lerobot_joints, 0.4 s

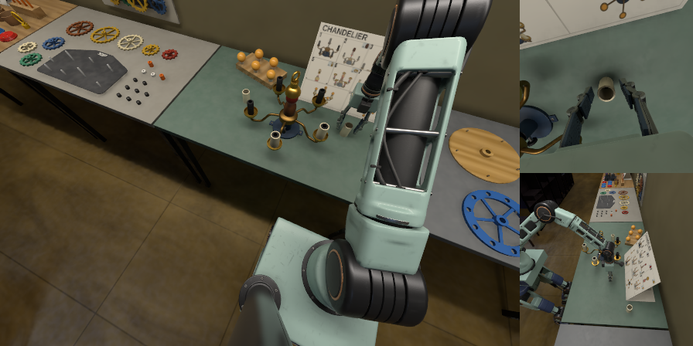R joints -17 52 -19 83 20 48 -12, 607 43 50, 0 0 -100, 6 -100 0, 60. Torso joints 368. Base. Camera -24 161 683, 40 18 -90, 42 -91 0
{"j1.pos": -16.6, "j2.pos": 52.2, "j3.pos": -19.0, "j4.pos": 82.7, "j5.pos": 20.0, "j6.pos": 48.3, "j7.pos": -12.4, "grip.pos": 44, "t1.pos": 368.0, "forward.pos": 0.0, "left.pos": 0.0, "turn_left.pos": 0.0}

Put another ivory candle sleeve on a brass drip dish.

{"j1.pos": -16.6, "j2.pos": 52.2, "j3.pos": -19.0, "j4.pos": 82.7, "j5.pos": 20.0, "j6.pos": 48.3, "j7.pos": -12.4, "grip.pos": 20, "t1.pos": 368.0, "forward.pos": 0.0, "left.pos": 0.0, "turn_left.pos": 0.0}
